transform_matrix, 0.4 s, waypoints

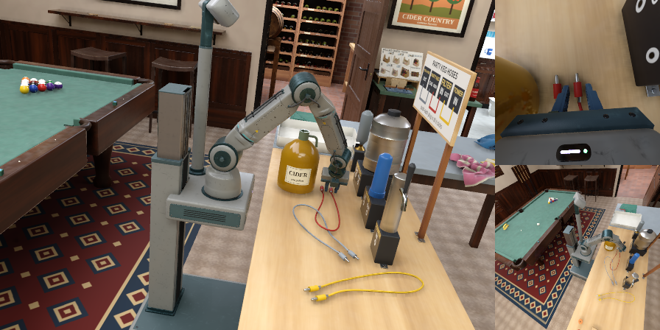R 508 221 15, 2 49 -87, 100 -4 0, 31. Base. Camera 254 -1494 797, -7 92 -39, 99 12 11
matrix: 0.036 0.999 0.022 0.508 0.868 -0.042 0.495 0.221 0.495 0.001 -0.869 0.015; gripper: 0.031
base: 0.000 0.000 0.000

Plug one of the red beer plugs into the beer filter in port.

matrix: 0.037 0.999 0.022 0.508 0.868 -0.043 0.494 0.221 0.495 0.001 -0.869 0.014; gripper: 0.000
